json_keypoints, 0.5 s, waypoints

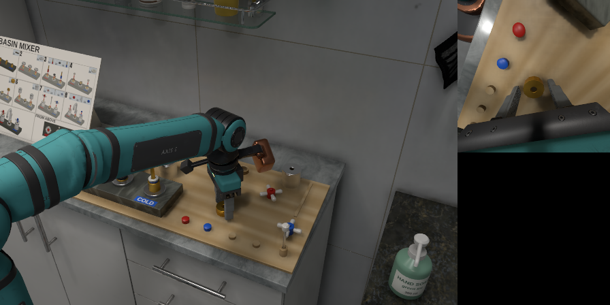R 515 -245 28, 0 0 -100, 85 52 0, 56. Base. Camera -285 -425 779, 80 17 -58, 20 -98 -1
{"arm": {"points": [514.9, -244.5, 147.8, 483.0, -264.5, 27.7, 547.4, -224.8, 27.9]}, "base": [0.0, 0.0, 0.000]}

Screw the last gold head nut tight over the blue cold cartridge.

{"arm": {"points": [515.4, -244.1, 143.2, 500.7, -253.7, 23.2, 531.0, -235.0, 23.2]}, "base": [-0.1, -0.2, 0.000]}
